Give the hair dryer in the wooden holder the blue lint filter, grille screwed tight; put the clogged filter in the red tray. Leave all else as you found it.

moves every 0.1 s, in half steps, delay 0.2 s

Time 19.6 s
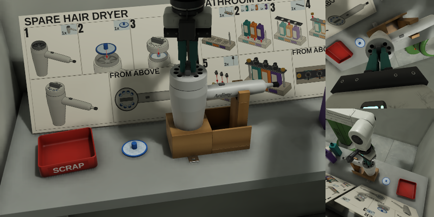C534 R507613448500600500599500510011e592549439

R500500500500394500500
R500500500498394501500e500502500
R500500500498396501500
R499500498500398500540
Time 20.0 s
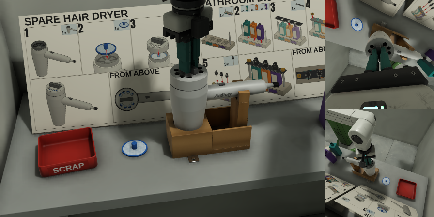C534 R507613449500600500563500578011e593549439

R501500497500416500540e502496499
R502500499500440500540
R500500500498466501540
R500500500498488501540
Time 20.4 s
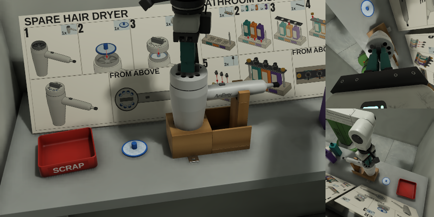C534 R507613448500600500507500600012e593549439

R500500500500498500536
hold
hold
hold
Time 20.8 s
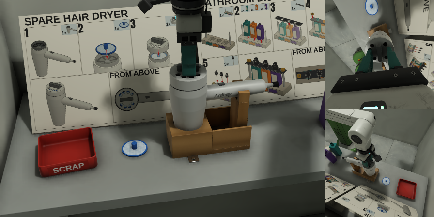C534 R507613448500600500501500600048e593549439

hold
R500498500500508500500
R500498500500542500500
R500500500500580500500
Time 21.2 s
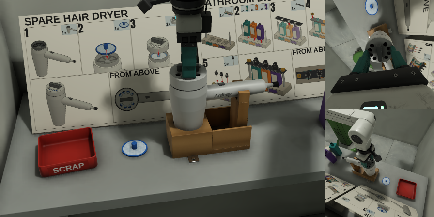C534 R507613448500600500503500600057e593549439

R500500500499602498500e498496501
R500500500499610498500
R500500500500612500500e500496500
R502500499500612500500
